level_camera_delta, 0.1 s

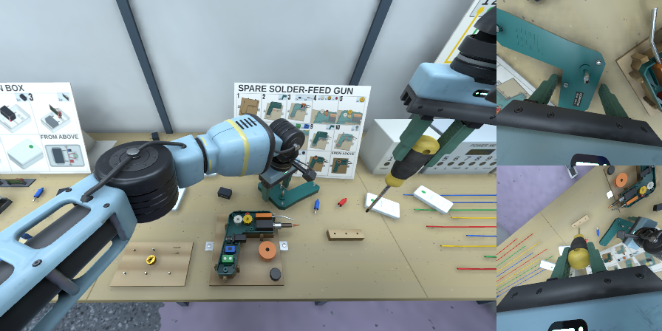R 263 195 219, -1 100 -1, -94 0 33, 31. L 87 475 363, 0 100 1, -79 1 -61, 78. Base. Head 0 45. Camera 496, 0 71 71, 100 0 0

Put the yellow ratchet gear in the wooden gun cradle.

R500500500500500500469 L500476500 B500500500 E500499
